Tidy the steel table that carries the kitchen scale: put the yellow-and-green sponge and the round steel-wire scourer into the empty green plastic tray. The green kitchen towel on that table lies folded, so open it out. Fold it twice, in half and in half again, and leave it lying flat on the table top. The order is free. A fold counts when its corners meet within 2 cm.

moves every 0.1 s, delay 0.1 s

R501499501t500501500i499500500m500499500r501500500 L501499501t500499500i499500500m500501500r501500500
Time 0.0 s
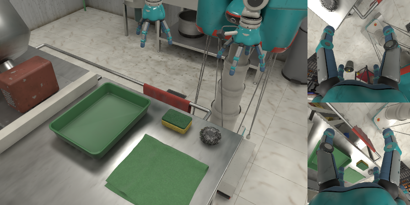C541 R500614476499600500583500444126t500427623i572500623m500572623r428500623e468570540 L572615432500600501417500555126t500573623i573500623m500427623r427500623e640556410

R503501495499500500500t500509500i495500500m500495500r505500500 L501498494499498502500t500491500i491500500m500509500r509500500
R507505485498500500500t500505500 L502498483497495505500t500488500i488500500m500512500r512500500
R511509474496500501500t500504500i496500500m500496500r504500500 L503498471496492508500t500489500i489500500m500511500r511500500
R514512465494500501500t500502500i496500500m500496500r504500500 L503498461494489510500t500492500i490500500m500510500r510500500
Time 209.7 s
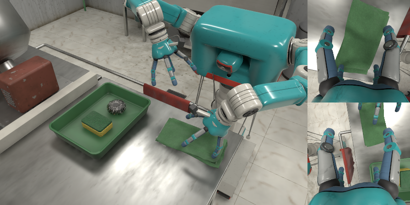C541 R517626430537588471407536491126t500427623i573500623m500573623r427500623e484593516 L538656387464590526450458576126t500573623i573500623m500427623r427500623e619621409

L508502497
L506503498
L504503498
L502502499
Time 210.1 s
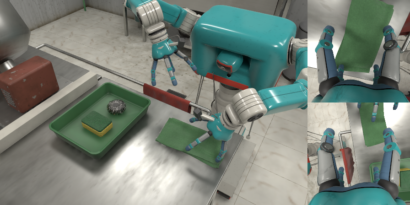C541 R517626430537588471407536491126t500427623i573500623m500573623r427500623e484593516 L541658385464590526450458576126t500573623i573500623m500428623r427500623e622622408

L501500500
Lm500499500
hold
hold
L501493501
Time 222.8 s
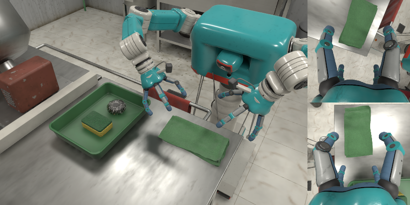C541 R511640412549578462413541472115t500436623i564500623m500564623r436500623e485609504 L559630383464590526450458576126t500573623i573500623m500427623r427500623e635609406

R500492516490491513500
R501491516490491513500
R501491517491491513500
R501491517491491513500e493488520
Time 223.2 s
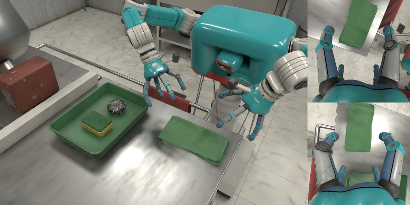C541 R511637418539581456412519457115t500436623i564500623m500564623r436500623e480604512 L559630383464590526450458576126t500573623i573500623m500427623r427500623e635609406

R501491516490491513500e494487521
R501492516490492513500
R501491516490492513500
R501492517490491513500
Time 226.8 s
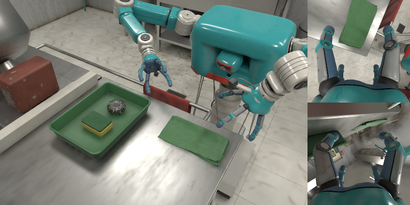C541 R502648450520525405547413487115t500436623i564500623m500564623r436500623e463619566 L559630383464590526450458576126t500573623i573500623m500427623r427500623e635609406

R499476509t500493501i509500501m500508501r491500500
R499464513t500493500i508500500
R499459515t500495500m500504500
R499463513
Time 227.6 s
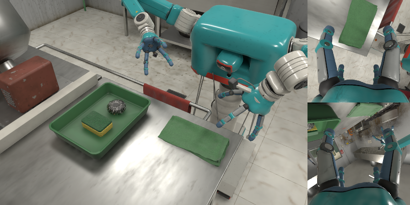C541 R501628457520525405547413487126t500427623i572500623m500573623r427500623e470606577 L559630383464590526450458576126t500573623i573500623m500427623r427500623e635609406

hold
hold
hold
hold
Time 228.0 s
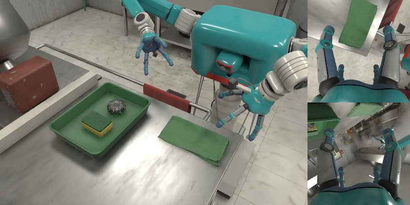C541 R501628457520525405547413487126t500427623i573500623m500573623r427500623e470606577 L559630383464590526450458576126t500573623i573500623m500427623r427500623e635609406

hold
hold
hold
hold
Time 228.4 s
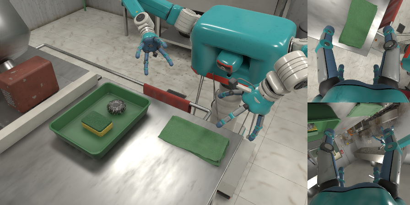C541 R501628457520525405547413487126t500427623i573500623m500573623r427500623e470606577 L559630383464590526450458576126t500573623i573500623m500427623r427500623e635609406

done
